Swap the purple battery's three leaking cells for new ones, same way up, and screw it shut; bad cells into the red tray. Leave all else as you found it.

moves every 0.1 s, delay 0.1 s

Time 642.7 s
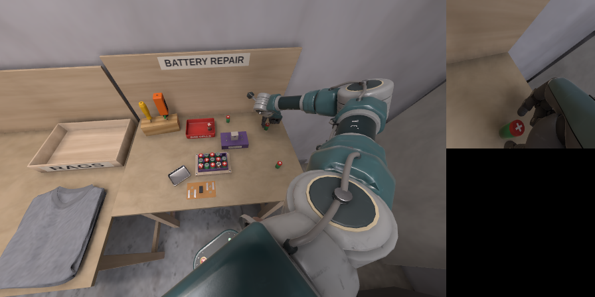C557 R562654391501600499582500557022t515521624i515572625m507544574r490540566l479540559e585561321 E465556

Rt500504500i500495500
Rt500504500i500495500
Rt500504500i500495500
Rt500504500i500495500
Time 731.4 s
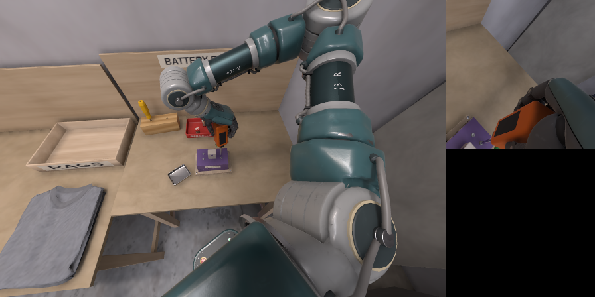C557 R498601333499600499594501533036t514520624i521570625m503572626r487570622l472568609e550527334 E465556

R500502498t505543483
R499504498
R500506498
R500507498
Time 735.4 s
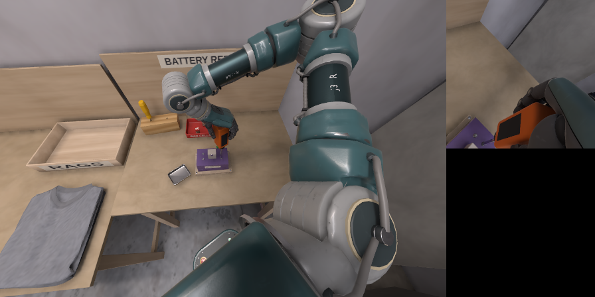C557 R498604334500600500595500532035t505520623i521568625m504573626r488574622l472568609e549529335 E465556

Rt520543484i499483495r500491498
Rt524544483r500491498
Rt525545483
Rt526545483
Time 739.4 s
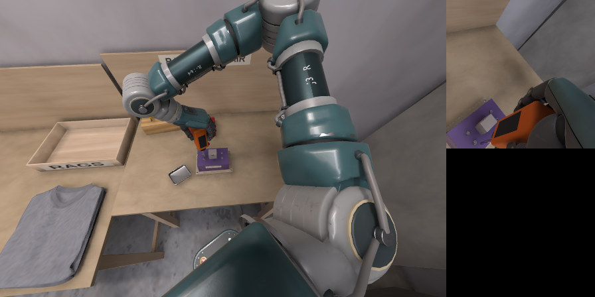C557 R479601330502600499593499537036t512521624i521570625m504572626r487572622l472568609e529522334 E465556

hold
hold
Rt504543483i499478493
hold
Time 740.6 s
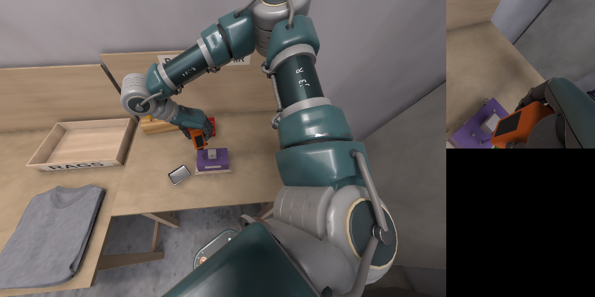C557 R478604331502600499594499533036t513520624i520570625m504572625r487571622l472568609e526524334 E465556

hold
Rt505543483m500486495
hold
hold
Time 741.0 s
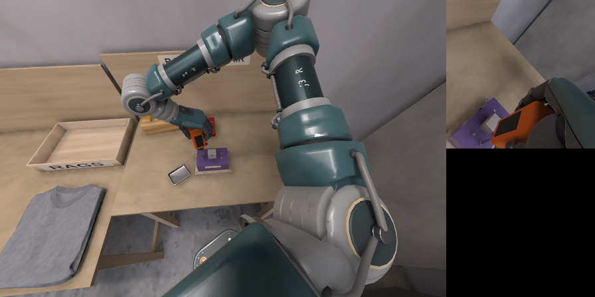C557 R478604332502600499594499533036t514520624i520570625m504572625r487570622l472568609e526524335 E465556

hold
hold
R500506498
hold
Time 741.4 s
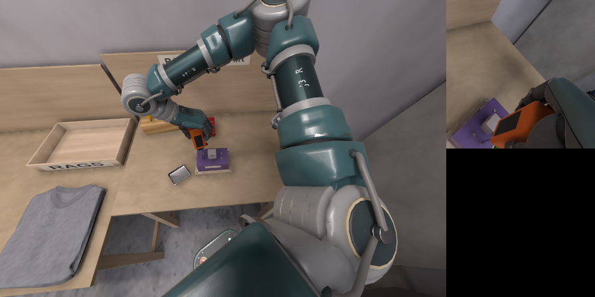C557 R477604332502600499594499533036t515520624i520570625m504571625r487570622l472568609e526524335 E465556

hold
R500506497500501500500
hold
hold
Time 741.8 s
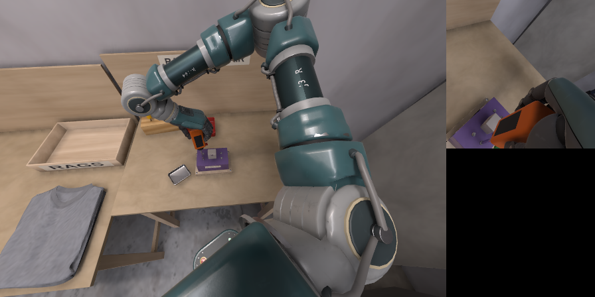C557 R477604332502600500595498532036t515520624i520570625m504571625r487570622l472568609e525525335 E465556

hold
hold
R501506498
hold
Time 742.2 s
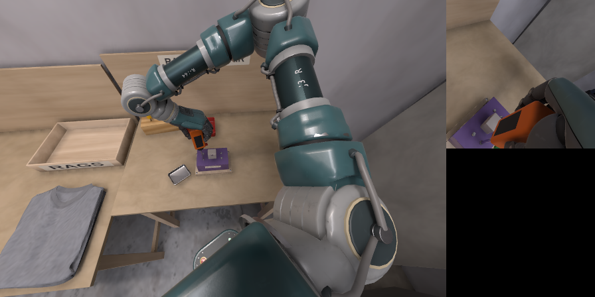C557 R477604332502600500595498532036t515520624i520570625m504571625r487570622l472568609e525525335 E465556

hold
R500506498
hold
hold
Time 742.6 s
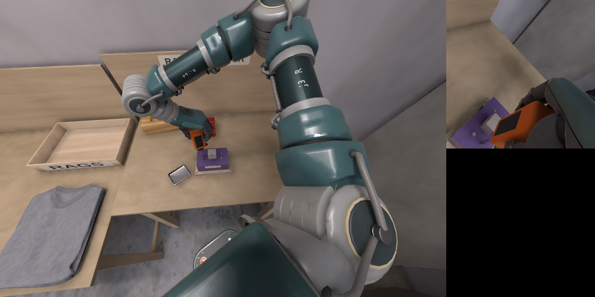C557 R478604332502600500595499532036t515520624i520570625m504571625r487570622l472568609e525525335 E465556

R500506498500501500500
hold
hold
hold
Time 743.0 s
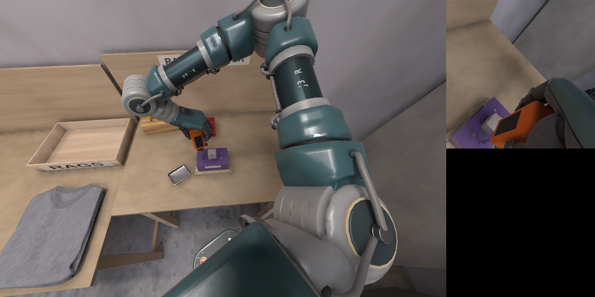C557 R477605332502600500595498531036t515520624i520570625m504571625r487570622l472568609e525525335 E465556

R500506498
hold
hold
R501506497499501500500
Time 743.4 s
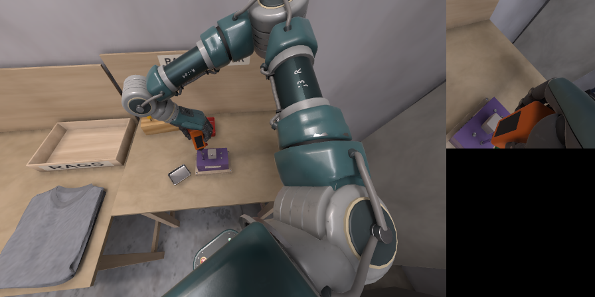C557 R477605332502600500595498532036t510520624i520570625m504573625r487572622l472568609e525525335 E465556

R501506496
R501506496t516543483i500483494m499484495r502490497
R500498498500500500500t523544484i499485495m498483495r502490497
Rt525544483
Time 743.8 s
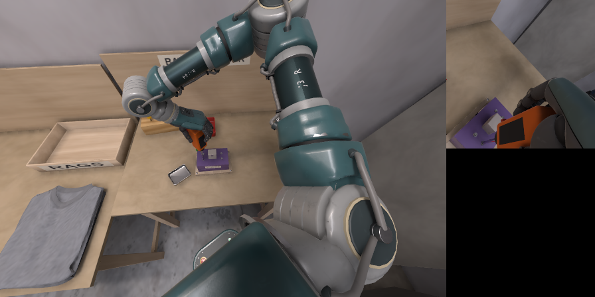C557 R478605332502600500594498533034t499520622i522565624m506573625r487572622l472568609e525525335 E465556

Rt526545483r501491497
R500499498
Rt527545482
Rt528546481
R500499498500497500500
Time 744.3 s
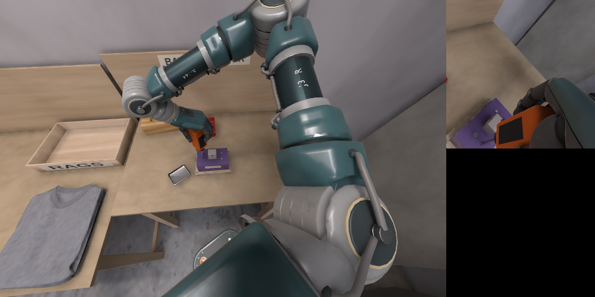C557 R477605332502600500594498535035t501520623i521566624m506573625r486571622l472568609e525525334 E465556

R499499498500489500500
R499499498500484500500
R499499498500482500500t524545481i498481494m498483495r501494498
R499499499500482499500
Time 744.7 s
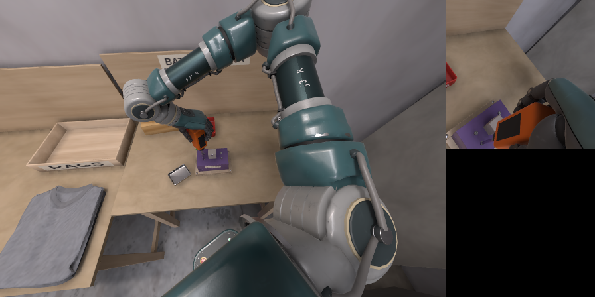C557 R477605331501600500585499552036t510520624i521570625m505574625r486569621l472568609e527524335 E465556

R498499498500482499500
R498499498500482500500t516544481i499476492m500484495r502496499
R499499497500482500500
R499499497500485499500t510541482i500474492r502498500e507496499
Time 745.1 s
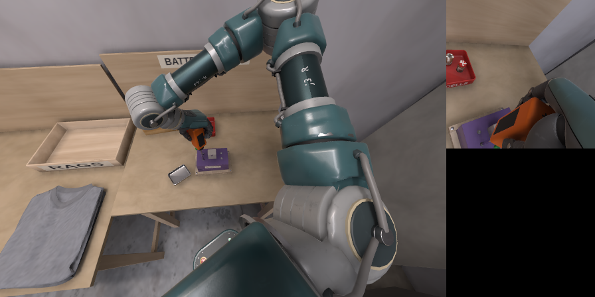C557 R477604331501600501567499574035t522523624i520573626m503573625r486565620l472568609e530523334 E465556

R499498498500490499500
R499497498500494500500t503539483i500472491r501499500
R499496498500496501500t500539483r501500500
R499495498500497500500t498539484
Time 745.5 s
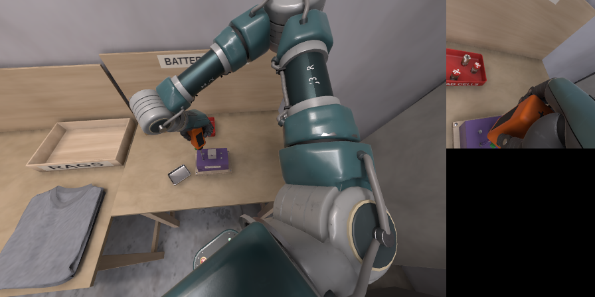C557 R477604331502600501555498584034t528523624i521573626m503570625r487562620l472568609e532522334 E465556

R499494498500498500500t497540484i499472491r501501500
R499494497t496540484m501488496r501500500
Rt494539484r501499500
hold
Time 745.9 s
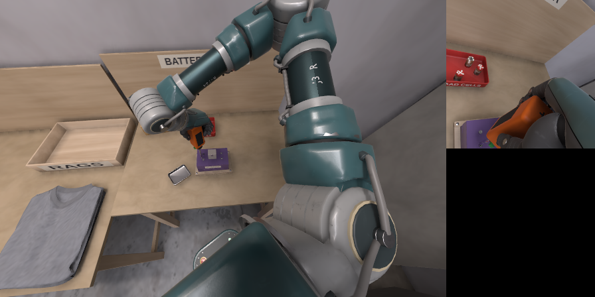C557 R476603330502600501552498585033t528523624i520573626m503570625r488563621l472568609e532521334 E465556

R500499499t493539484
R500499499500499500500t492539483
R500497498
R500495498500500500500t492540483m501487495r501497499
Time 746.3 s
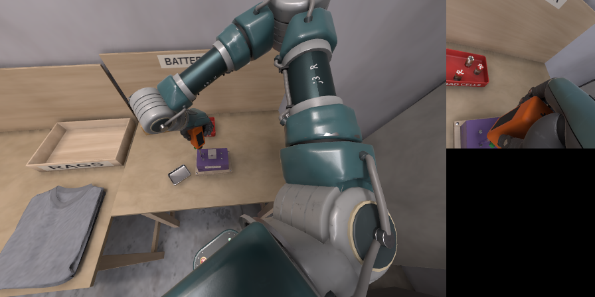C557 R476603330501600501552499585034t525523624i520573626m503571626r487564621l472568609e533521333 E465556

R500494500500505500500t492540483r501495499
R500494503500511500500
R499495506500521500500
R500497510500530499500t495541483i500474492r502493498
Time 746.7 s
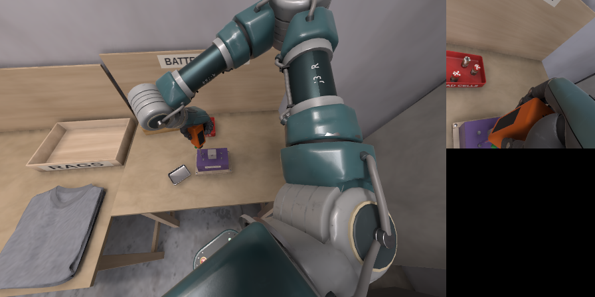C557 R477601332501600500560499580035t519522624i520572626m503572626r487567622l472568609e531521333 E465556

R500498512500535499500e487504501
R501499512500535499500
R501499508500527500500
R501500504500516500500
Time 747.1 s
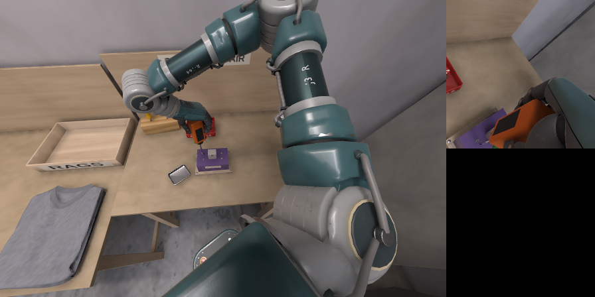C557 R477601336503600499588498547036t516521624i521571626m503572626r487568622l472568609e528522334 E465556

R500499500500507500500
hold
Rt498542483i499477492r502492497
R500499499
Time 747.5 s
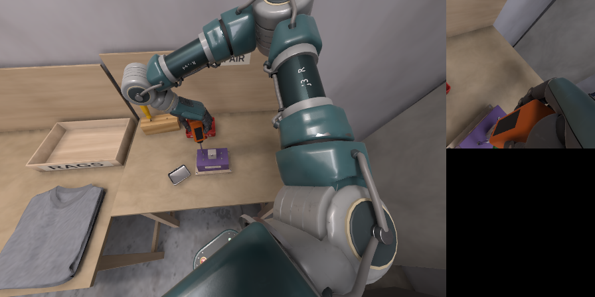C557 R477601338503600499594498533036t516521624i521571626m503572626r487568622l472568609e527524334 E465556

hold
R501499499
R502499499r502493498
hold
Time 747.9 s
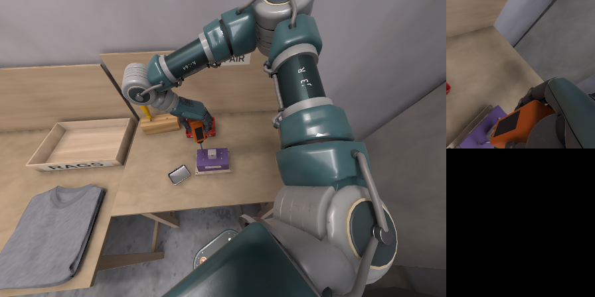C557 R477601338503600499594498533036t514520624i521570625m503572626r487569622l472568609e527524334 E465556

R501500499
R500502499
R499504498
R499505498
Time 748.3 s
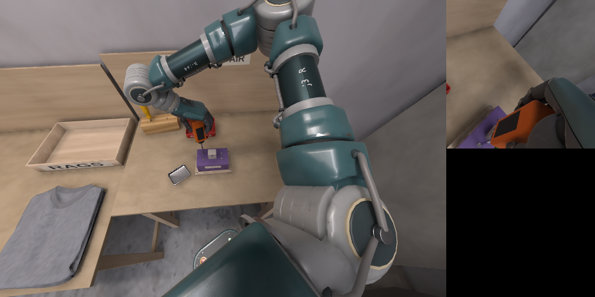C557 R478602338503600499594498533036t513520624i521570625m503572626r487570622l472568609e527525334 E465556

R500507498
R500506498
hold
Rt503543483i499479493
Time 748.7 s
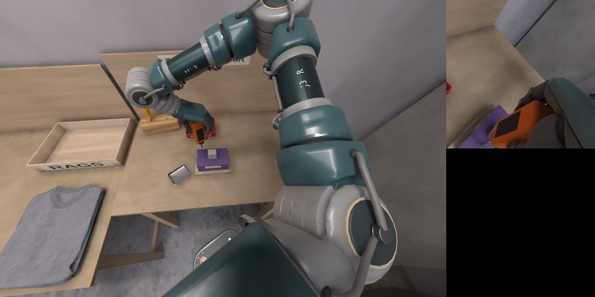C557 R478604339502600499594498534036t512520624i521570625m503572626r487570622l472568609e527525335 E465556

hold
hold
hold
Rt505543483r501493498
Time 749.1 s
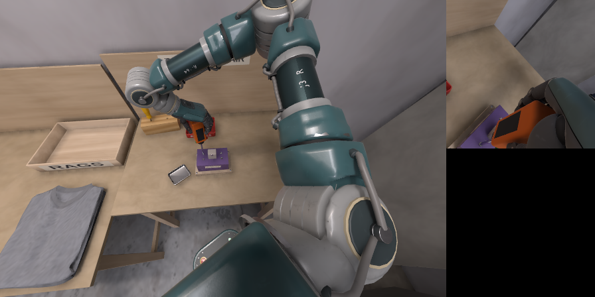C557 R477604339502600499594498534036t512520624i520570625m503572626r487570622l472568609e527525335 E465556

R501506498
hold
R501506498500501500500
hold
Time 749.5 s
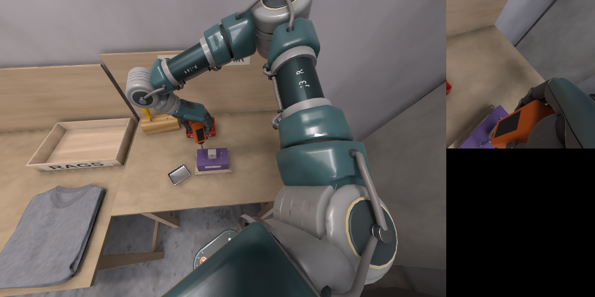C557 R478604339502600499594498533036t512520624i520570625m503572625r487570621l472568609e527525335 E465556

hold
hold
R500506498
hold
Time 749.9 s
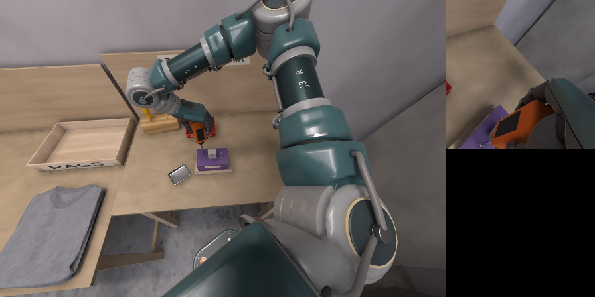C557 R478604339502600499594498533036t513520624i520570625m503572625r487570621l472568609e527525335 E465556

Rt505543483
hold
R500506497500501499500
hold
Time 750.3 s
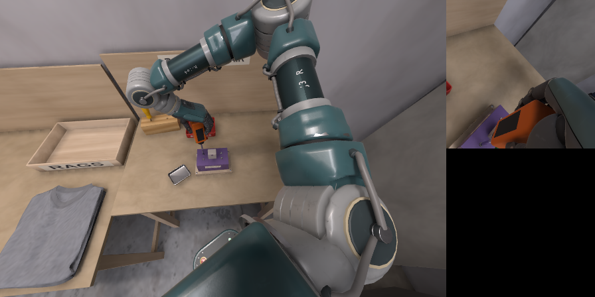C557 R478604339502600499594498533036t513520624i520570625m503572625r487570621l472568609e527526335 E465556

R500506498
R501506498
R501506498
hold
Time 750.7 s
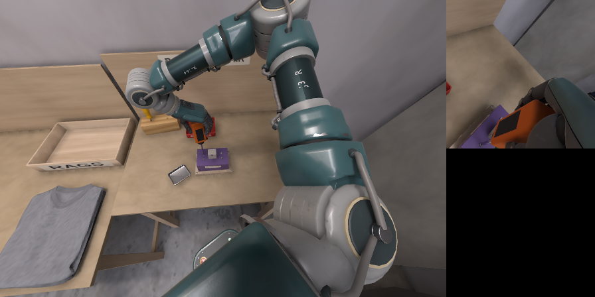C557 R478604339503600500595498532036t513520624i520570625m503572625r487570621l472568609e526526335 E465556

hold
hold
R500506498t505543483i500478493r501494499
hold
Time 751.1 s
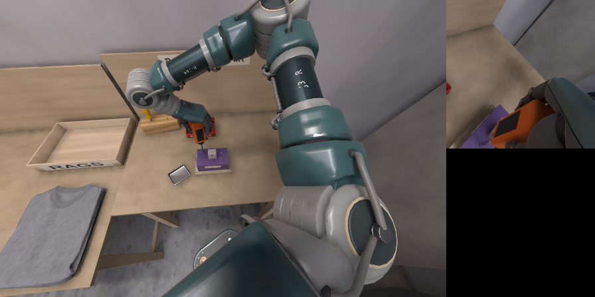C557 R478605339503600500595498532036t514520624i520570625m503572625r487570621l472568609e526526335 E465556

R501506498
R501506497500501500500
Rt509543483
R500506497t513543483m500483494
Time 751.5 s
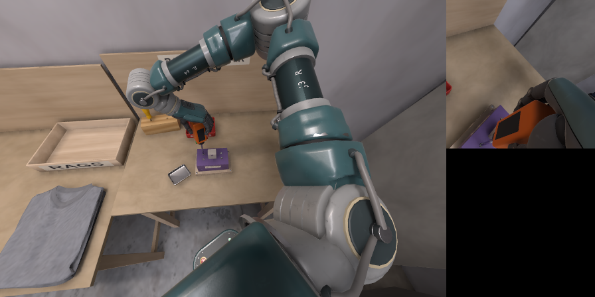C557 R478605339502600500595498533036t508521624i522569625m504574626r487572622l472568609e526526335 E465556

hold
Rt522543484i498482494m499480494r501492498
R501506497
Rt525543483
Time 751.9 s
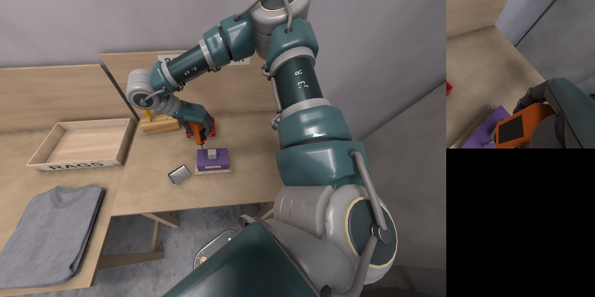C557 R477605339503600500594498533035t501521623i522567624m505575625r487571622l472568609e526526335 E465556

R500506497499503500500t526544483
Rt527544482
R500499499500500500500
hold
hold
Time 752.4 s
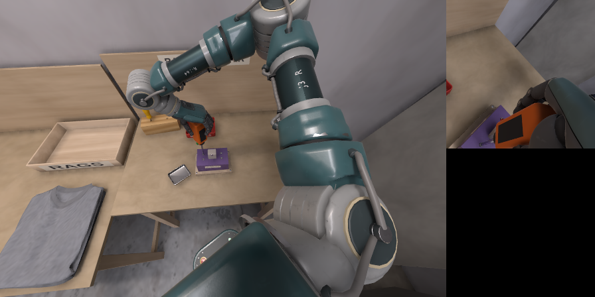C557 R477605339503600500594498535035t503521623i522567625m505575626r487571622l472568609e526526335 E465556

hold
hold
R499499498500495500500
R499499498500487500500
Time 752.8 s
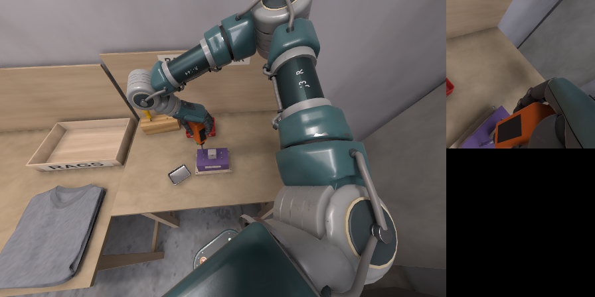C557 R478605339502600500593498537036t505520623i522568625m505575626r487570622l472568609e527525335 E465556

R499499498500482500500
R499499499500482499500t521545481i498479494r501494498
R498499499501482499500
R498499498501482499500t516544481i498477492m499483494
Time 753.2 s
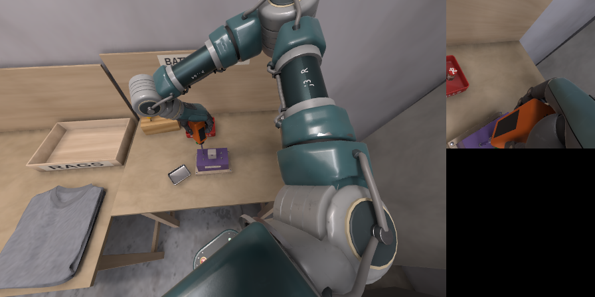C557 R477604338502600500579498561036t516521624i522571626m504573626r487566621l472568609e529525335 E465556

R499499498500481499500
R499499497500482500500i498473491r501499500
R499498497500486500500t507541482i499472491e507496498
R499497498500492500500t504539483r501501501
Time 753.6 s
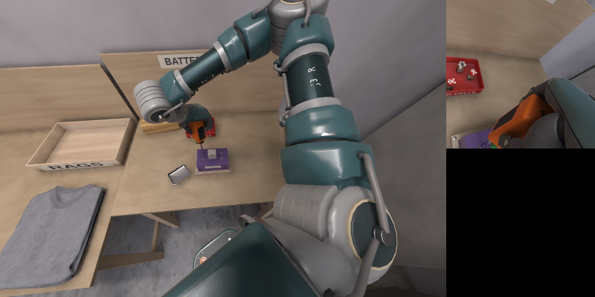C557 R477604338502600501557498582033t527524624i519574626m502571625r487561620l472568609e533523334 E465556

R499496498500495499500t501538484r501503501
R499495498500496500500t499538484r501506502
R499494498501497500500t497538484m502486495r500508502
R500493498501498500500t495538484i501471490
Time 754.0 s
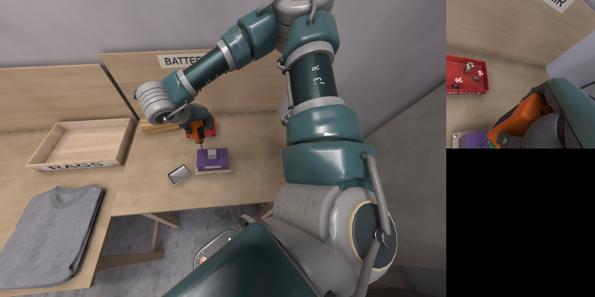C557 R477603338502600502552498586033t529525624i519574626m502571625r487560620l472568609e535522334 E465556

R500497498500499500500
Rt494538484m501485494r501506502
Rt494538484r501504501
Rt493538484
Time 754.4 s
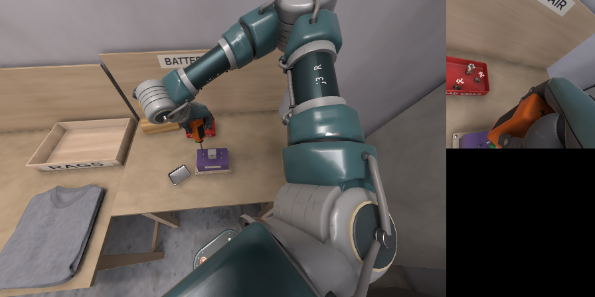C557 R477603338502600502551498586034t526524624i520574626m503572625r487562621l472568609e535522334 E465556

R500498498
R500497498t494538484r501501501
R499495498t495539484i500471491r502499500
R497495501500499500500
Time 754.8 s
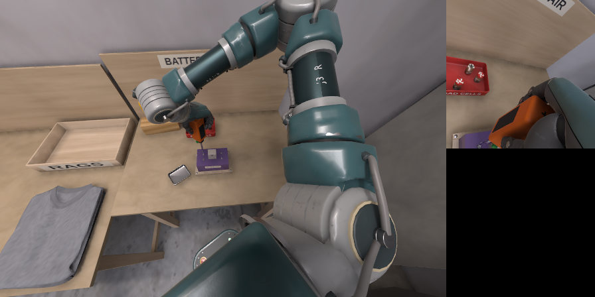C557 R477603338502600501551498586035t521523624i520573626m503573625r487564621l472568609e535522334 E465556

R493496505500497500500t496540483i499472491r502501500
R484497514500494500500i498473491r501499500
R475498524501490500500r502497499
R464498536501486500500
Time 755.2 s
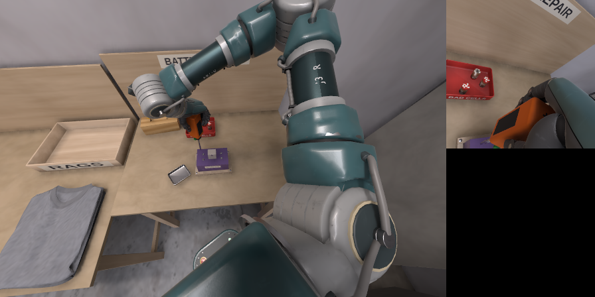C557 R472602342502600501546498589036t516522624i520572625m504574626r486566622l472568609e534522334 E465556

R457498543501483500500e482504501
R454498547501482501500e479506501
R453498548501482501500e477509502
R453498548501481501500e475512502
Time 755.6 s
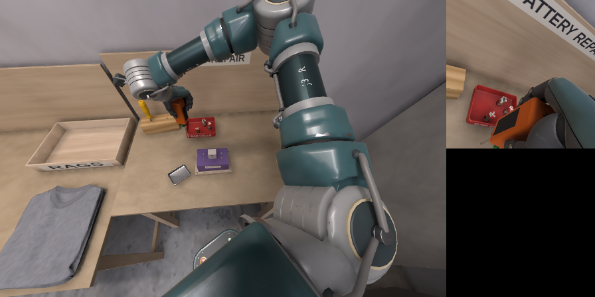C557 R455602361502600502523497597036t516522624i520572625m504574626r486566622l472568609e527523334 E465556

R453497547501481501500t499540483i500474492r502496499
R453497547502482501500
R455497545502482501500
R462498538502485502500
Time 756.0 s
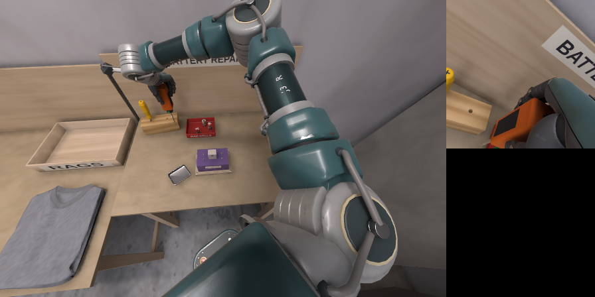C557 R436602381501600503498497600036t514521624i522571625m504573626r487566622l472568609e516529334 E465556

R471498529501488502500
R482500516501493501500
R491502507501496501500i498476492r502494498
R497502501
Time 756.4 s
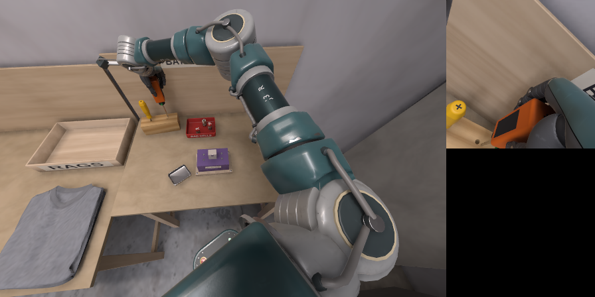C557 R425603392500600504483496598036t513521624i522571625m504573626r487566622l472568609e506536333 E465556

R499500499
hold
Rt503542483
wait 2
R498500499500509500500
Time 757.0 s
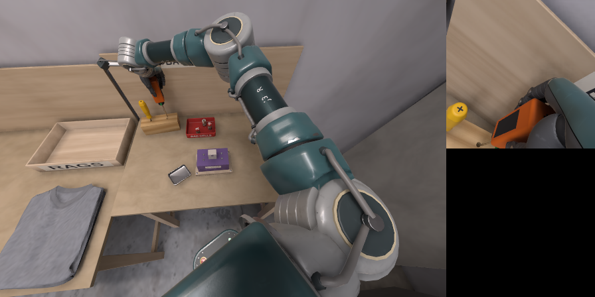C557 R425603392499600504482496598036t513521624i521571625m504573626r486566622l472568609e506537333 E465556

R497501500499516500500
R496503498499513500500
R498505498
R501510499
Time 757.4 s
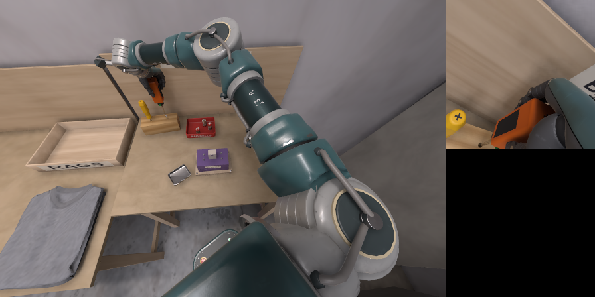C557 R424605393499600503498497600036t513521624i521571625m504573626r486566622l472568609e500539331 E465556

R502514499t504542483
R501519498
R499522498
R499522498
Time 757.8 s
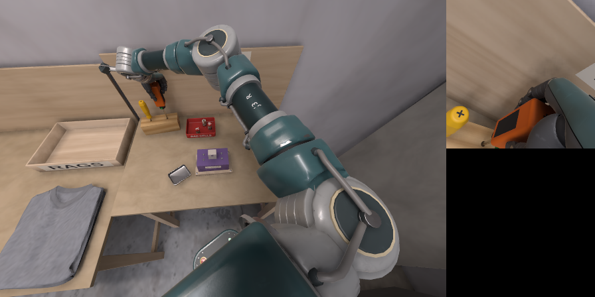C557 R424612393499600503498497600036t514521624i521571625m504573625r486566622l472568609e499544331 E465556

R500519498
R501515498
R501509498
R500504498
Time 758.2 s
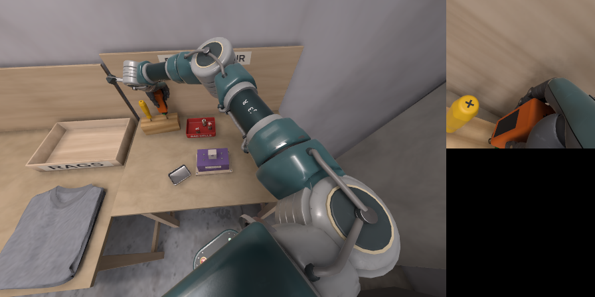C557 R424620393499600503498497600036t514521624i521571625m504573625r486566622l472568609e498548331 E465556

hold
hold
hold
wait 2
R501497498
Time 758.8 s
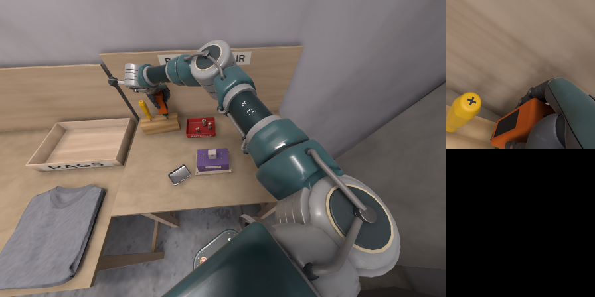C557 R424621393499600503498497600036t514521624i521571625m504573625r486566622l472568609e498548331 E465556

hold
R501497498t505542483
hold
hold
